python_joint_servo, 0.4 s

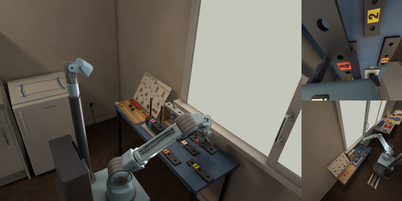R joints 20 51 38 84 -54 65 -84, 661 16 129, 4 0 -100, -100 -8 -4, 55. Torso joints 447. Base. Camera -247 -714 1108, 48 72 -50, 84 -54 3
arm.servo_j([0.354, 0.895, 0.670, 1.458, -0.947, 1.132, -1.474])
arm.gripper.move(0.055)
torso.move(0.447)
base.move(0.000, 0.000, 0.000)

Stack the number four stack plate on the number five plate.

arm.servo_j([0.222, 0.800, 0.698, 1.449, -0.918, 1.245, -1.383])
arm.gripper.move(0.046)
